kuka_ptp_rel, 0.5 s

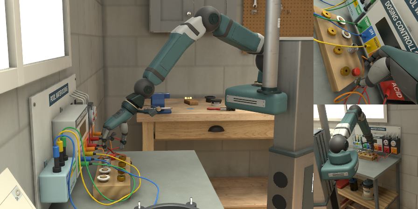R joints -74 56 84 -1 -14, 246 658 91, 16 4 -99, 9 99 5, 31, tips 17 14 125, 14 75 125, 7 44 74. Torso joints 757. Base. Camera -852 1364 463, 76 -63 -17, -64 -77 0

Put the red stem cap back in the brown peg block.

PTP_REL {A1 0.86, A2 -15.92, A3 24.81, A4 -21.90, A5 8.15}
GRIP(71.4)
SET_thumb({thumb_x -0.5, thumb_y -30.3, thumb_z -0.9})
SET_index({index_x 1.1, index_y 29.9, index_z -1.1})
